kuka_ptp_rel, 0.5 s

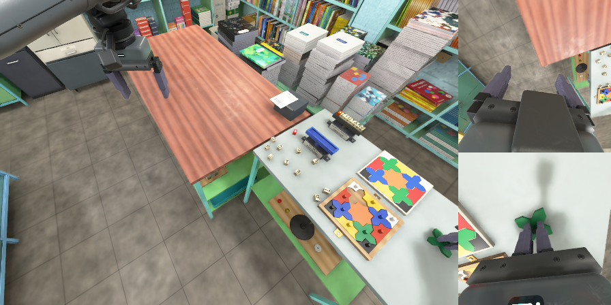R joints 3 117 -47 95 -45 24 -20, 258 -690 822, 0 0 -100, -92 -38 0, 13. L joints 134 4 -146 53 -84 63 119, 604 214 1128, 0 0 -100, 0 -100 0, 94. Torso joints 540. Base. Camera 229 -1 1418, 53 -1 -85, -2 -100 0

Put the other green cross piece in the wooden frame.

R: PTP_REL {A1 -0.32, A2 2.04, A3 0.09, A4 0.93, A5 0.62, A6 1.38, A7 0.77}
R: GRIP(0.5)
L: PTP_REL {A1 0.09, A2 -0.34, A3 -0.57, A4 -0.34, A5 -0.06, A6 0.62, A7 -0.34}
SET_torso({t1 -1.7})
